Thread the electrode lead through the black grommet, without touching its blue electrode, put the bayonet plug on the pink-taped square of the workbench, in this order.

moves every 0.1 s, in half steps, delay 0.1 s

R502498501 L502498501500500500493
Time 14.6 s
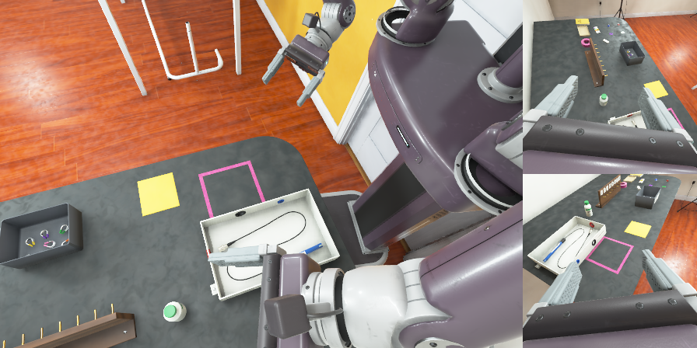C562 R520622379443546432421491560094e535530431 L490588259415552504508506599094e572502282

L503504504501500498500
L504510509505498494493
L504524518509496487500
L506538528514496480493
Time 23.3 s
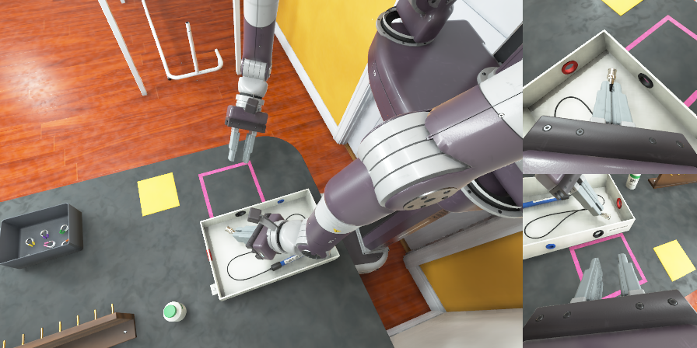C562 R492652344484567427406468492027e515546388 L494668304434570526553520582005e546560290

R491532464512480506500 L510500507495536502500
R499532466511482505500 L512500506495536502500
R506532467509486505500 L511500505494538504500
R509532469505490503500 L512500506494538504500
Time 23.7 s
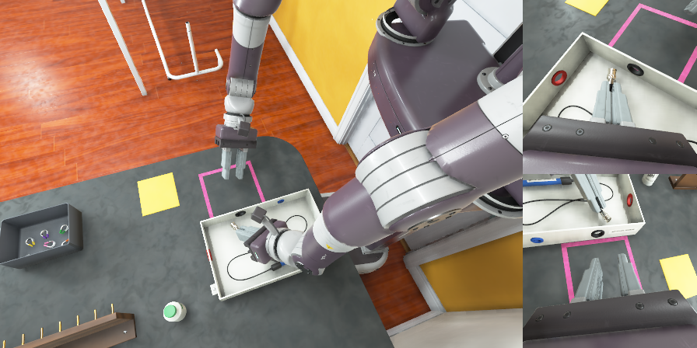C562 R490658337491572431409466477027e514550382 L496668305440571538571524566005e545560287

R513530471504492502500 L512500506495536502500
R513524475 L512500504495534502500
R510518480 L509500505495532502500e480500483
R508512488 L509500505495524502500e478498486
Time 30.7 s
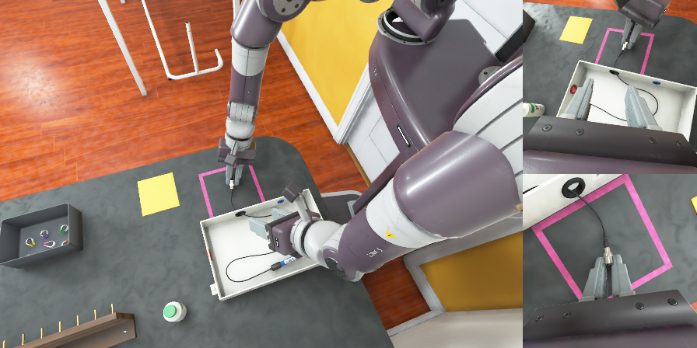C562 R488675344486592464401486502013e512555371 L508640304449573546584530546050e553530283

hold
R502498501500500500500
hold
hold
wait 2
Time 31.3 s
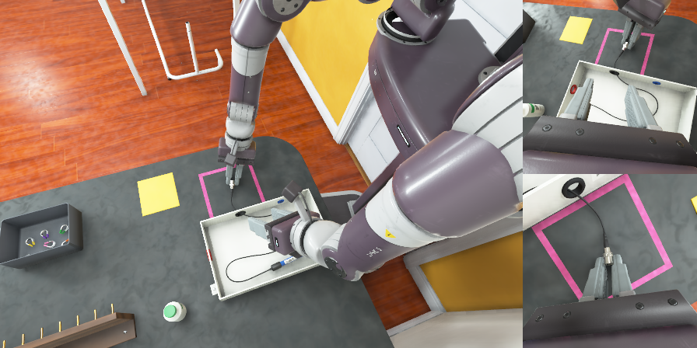C562 R489675344486592464401486502013e512555371 L508640304449573546584530546050e553530283

R502498501500500500513
hold
R504500502
hold
R503496504500500500504
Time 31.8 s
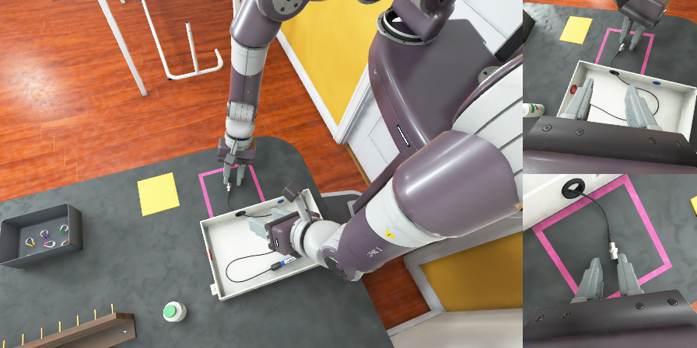C562 R488675344486592464401486502026e512555371 L508640304449573546584530546050e553530283

R501490507
R502474514498500504507
R505452525493496505500
R513436536486494506508
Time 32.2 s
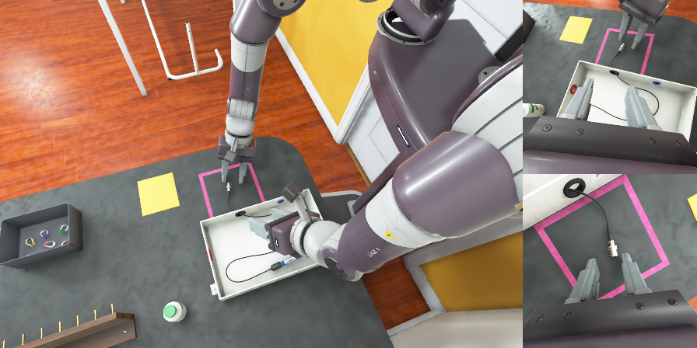C562 R489671347485592463401485502037e512549374 L508640304449573546584530546050e553530283

R518428545480492508500
R521424551475490510505
R521424551475488510500
R518434543478490509500
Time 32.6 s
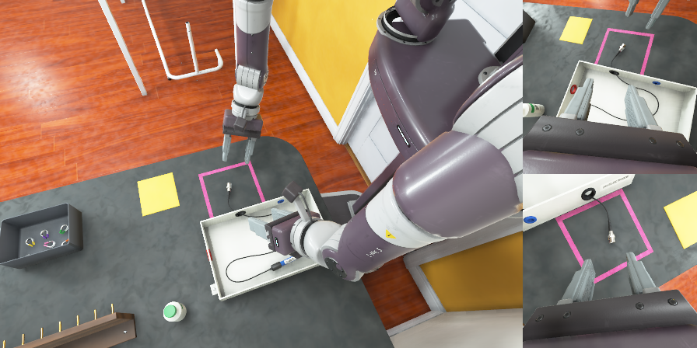C562 R492656356481584449403478499050e512537389 L508640304449573546584530546050e553530283

R516452531484492505500
R512472517489494504500
R505488507
hold
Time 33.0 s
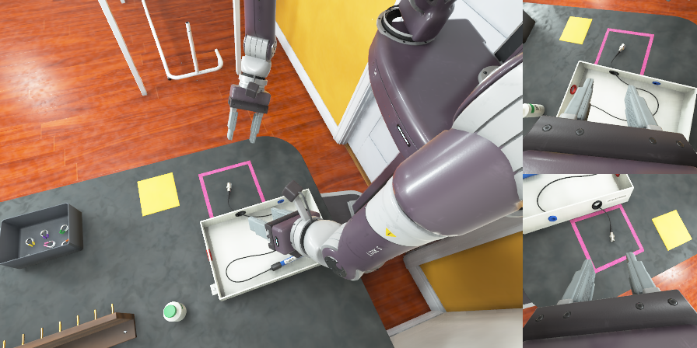C562 R495647362481578440404473496050e513534397 L508640304449573546584530546050e553530283

hold
hold
hold
hold
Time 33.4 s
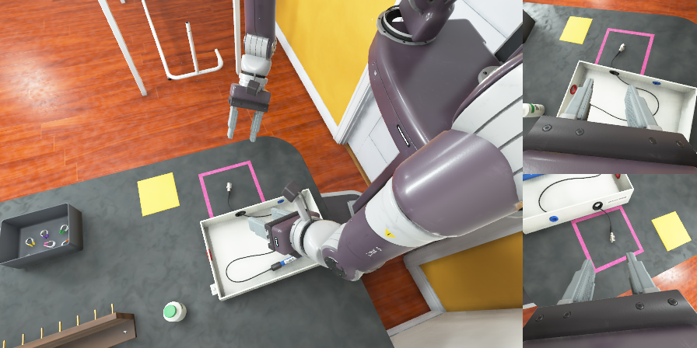C562 R495647362481577439404473496050e513534398 L508640304449573546584530546050e553530283

hold
hold
hold
hold
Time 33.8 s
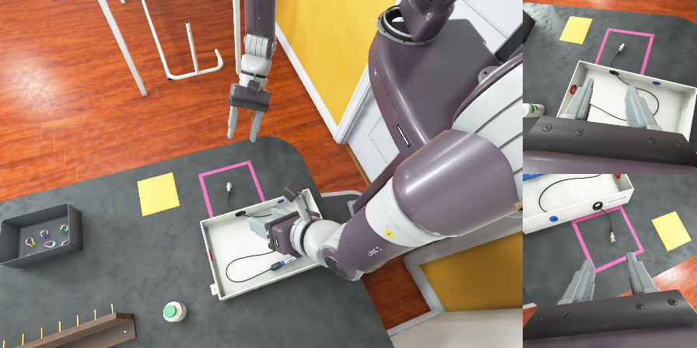C562 R495647362481577439404473496050e513534398 L508640304449573546584530546050e553530283

hold
hold
hold
hold
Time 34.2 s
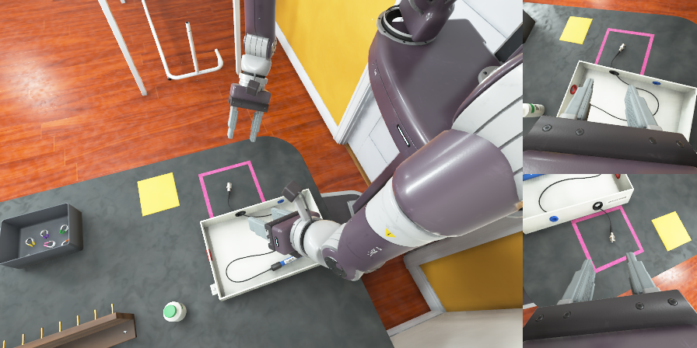C562 R495647362481577439404473496050e513534398 L508640304449573546584530546050e553530283

done
